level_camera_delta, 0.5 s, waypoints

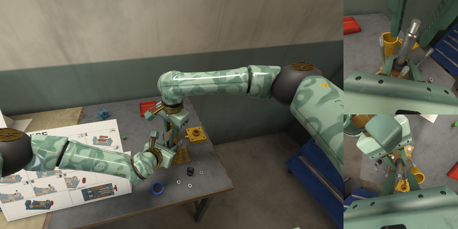R 1 438 365, -1 100 1, -75 -1 66, 32. L 0 518 360, 47 48 74, 84 0 -54, 36. Base. Head -13 44. Camera 621, 0 69 72, 100 0 0

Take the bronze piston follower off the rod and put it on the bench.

R506461495506459505524 L500500499500500500464 B500500500
